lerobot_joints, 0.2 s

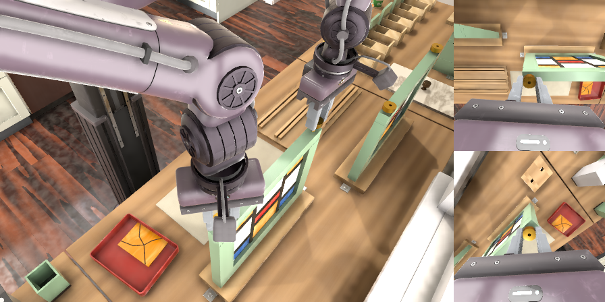R joints 107 31 -126 107 -60 6 -157, 447 -141 292, 0 0 -100, -64 -77 0, 24. L joints 96 37 -111 106 -72 0 154, 445 146 294, 0 0 -100, -8 -100 0, 24. Torso joints 946. Base. Camera 615 -325 766, -41 48 -77, 76 65 0
{"right_j1.pos": 107.2, "right_j2.pos": 31.2, "right_j3.pos": -125.7, "right_j4.pos": 107.2, "right_j5.pos": -60.3, "right_j6.pos": 6.5, "right_j7.pos": -156.9, "right_grip.pos": 22, "left_j1.pos": 96.2, "left_j2.pos": 36.8, "left_j3.pos": -110.9, "left_j4.pos": 106.2, "left_j5.pos": -72.2, "left_j6.pos": -0.2, "left_j7.pos": 153.6, "left_grip.pos": 22, "t1.pos": 946.3, "forward.pos": 0.0, "left.pos": 0.0, "turn_left.pos": 0.0}

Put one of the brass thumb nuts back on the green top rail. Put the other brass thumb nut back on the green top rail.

{"right_j1.pos": 106.5, "right_j2.pos": 31.3, "right_j3.pos": -126.1, "right_j4.pos": 106.9, "right_j5.pos": -59.7, "right_j6.pos": 5.7, "right_j7.pos": -157.2, "right_grip.pos": 0, "left_j1.pos": 95.6, "left_j2.pos": 36.7, "left_j3.pos": -111.2, "left_j4.pos": 105.8, "left_j5.pos": -71.6, "left_j6.pos": -0.8, "left_j7.pos": 153.3, "left_grip.pos": 0, "t1.pos": 946.4, "forward.pos": -0.1, "left.pos": 0.1, "turn_left.pos": 0.0}
